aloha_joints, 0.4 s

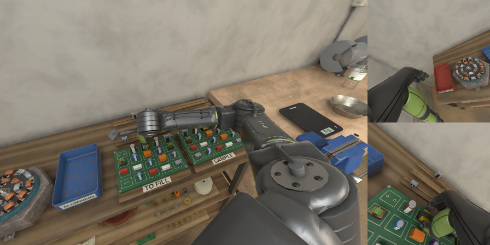R joints 58 49 -70 113 34 -85 79, 500 -217 32, -1 2 -100, 95 -32 -2, 11, tips 17 29 124, 19 65 126, 7 45 63, -11 43 56, -22 42 51. L joints -10 119 26 104 105 -63 28, 461 371 330, 0 0 -100, -100 0 0, 96, tips 15 12 123, 21 -106 124, 4 -106 125, -13 -107 122, -28 -104 102. Torso joints 433. Base. Head -42 43. Camera 83 -55 545, 54 -48 -69, -66 -75 0
[-0.172, 2.071, 0.458, 1.817, 1.826, -1.096, 0.492, 1.00, 0.015, 0.012, 0.123, 0.021, -0.106, 0.124, 0.004, -0.106, 0.125, -0.013, -0.107, 0.122, -0.028, -0.104, 0.102, 1.012, 0.851, -1.216, 1.971, 0.594, -1.490, 1.381, 0.11, 0.017, 0.029, 0.124, 0.019, 0.065, 0.126, 0.007, 0.045, 0.063, -0.011, 0.043, 0.056, -0.022, 0.042, 0.051, 0.433, 0.000, 0.000, 0.000, -0.725, 0.756]

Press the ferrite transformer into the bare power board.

[-0.172, 2.072, 0.458, 1.818, 1.826, -1.096, 0.493, 1.00, 0.015, 0.012, 0.123, 0.021, -0.106, 0.124, 0.004, -0.106, 0.125, -0.013, -0.107, 0.122, -0.028, -0.104, 0.102, 1.016, 0.848, -1.212, 1.969, 0.604, -1.500, 1.381, 0.23, 0.015, 0.021, 0.124, 0.015, 0.072, 0.125, 0.007, 0.043, 0.070, -0.010, 0.040, 0.060, -0.021, 0.039, 0.055, 0.433, 0.000, 0.000, 0.001, -0.724, 0.755]
